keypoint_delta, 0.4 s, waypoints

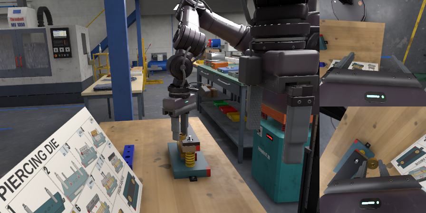R 52 274 709, -1 100 -1, -64 -1 -77, 33. L 154 135 331, 0 100 1, 2 1 -100, 110. Base. Camera 431, -1 25 97, 100 4 0

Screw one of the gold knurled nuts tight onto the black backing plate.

R535502541476499479525500525 L500500500500500499500500499 B500500500
